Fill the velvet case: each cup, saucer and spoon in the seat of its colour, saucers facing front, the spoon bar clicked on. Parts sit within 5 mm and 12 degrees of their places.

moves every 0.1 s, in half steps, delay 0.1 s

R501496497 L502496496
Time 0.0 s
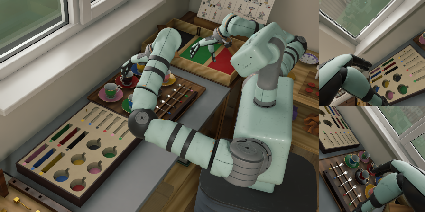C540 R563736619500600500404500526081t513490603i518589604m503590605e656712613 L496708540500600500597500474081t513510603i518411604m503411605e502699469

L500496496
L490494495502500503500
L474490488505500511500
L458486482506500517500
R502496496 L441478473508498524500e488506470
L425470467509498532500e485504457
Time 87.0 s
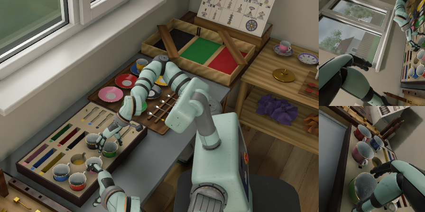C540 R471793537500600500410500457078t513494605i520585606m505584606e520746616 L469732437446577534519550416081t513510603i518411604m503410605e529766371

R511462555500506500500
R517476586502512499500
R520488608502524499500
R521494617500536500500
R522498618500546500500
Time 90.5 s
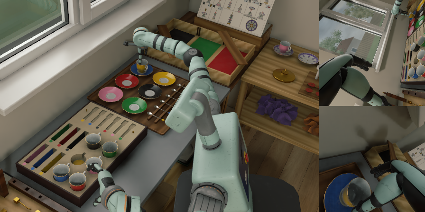C540 R497791697500600500521500598078t513494605i520585606m505584606e555745632 L469732437446577534519550415081t513510603i518411604m503410605e529766371

R503534498
R503532498
R503526498
R502514499
hold
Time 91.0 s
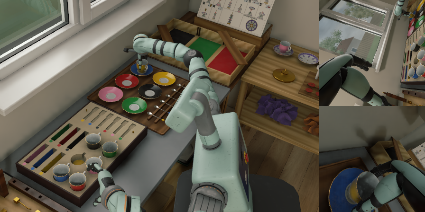C540 R497800697501600500521500598078t513494605i520585606m505584606e556747633 L469732437446577534519550415081t513510603i518411604m503410605e529766371

hold
Rt500501500i500499500m500499500
Rt500507500i500494500m500493500
Rt500511500i500489500m500489500
Rt499511500i500490500m500489500
Rt499501500i500501500m501500500
Rt500505500i500499500m500497500
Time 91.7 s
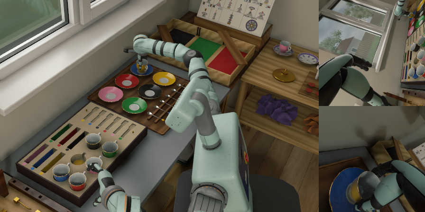C540 R497800697500600500521500598059t513504605i520575606m505575606e555747633 L469732437446577534519550415081t513510603i518411604m503410605e529766371

Rt500510500i499496500m500495499
Rt501516499i499491500m500491499
hold
Rt501514499i500493500m500491499
Rt500513499
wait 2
R502480499
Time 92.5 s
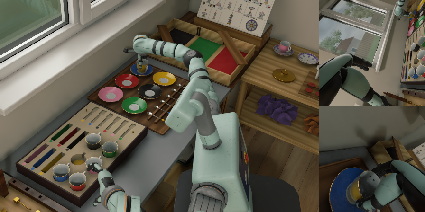C540 R497800697500600500521500598054t513507605i520573606m505573605e555747633 L469732437446577534519550415081t513510603i518411604m503410605e529766371

R502460496
R500438488
R495426477500498500500
R486432452500492500500
R476446425500486500500
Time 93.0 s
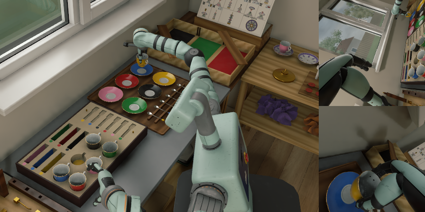C540 R497788695500600500520500598054t513507605i520573606m505573605e557745632 L469732437446577534519550415081t513510603i518411604m503410605e529765371

R468466404500476500500
R464482390500468500500
R463490384499462498500
R463494384497458499500
R461496382497456499500
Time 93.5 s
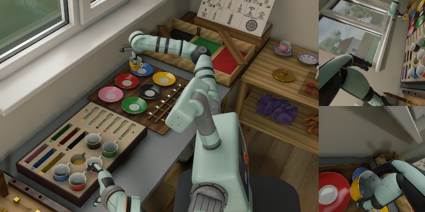C540 R488780669500600501496499600054t513507605i520573606m505573605e564742632 L469732437446577534519550415081t513510603i518411604m503410605e529765371

R461494382497456499500
R463494384497456499500
R463494384497456499500
R461496382497456499500
R461496382497456499500e456498494
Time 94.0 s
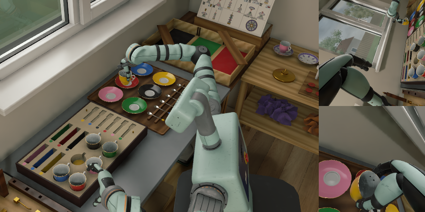C540 R478779637500600501456499590054t513507605i520573606m505573605e562741632 L469732437446577534519550415081t513510603i518411604m503410605e529765371

R461496382497456499500e452494492
R461494382497456499500
R461494382497454499500
R461496382497454499500
R463496381497456499500
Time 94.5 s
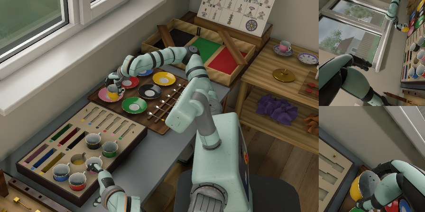C540 R467778605501600501423500564054t513507605i520573606m505573605e549740630 L469732437446577534519550415081t513510603i518411604m503410605e529765371

R464494383498456501500
R461494382498456501500
R461496382497456499500
R463496384497454499500
R464496383498454501500
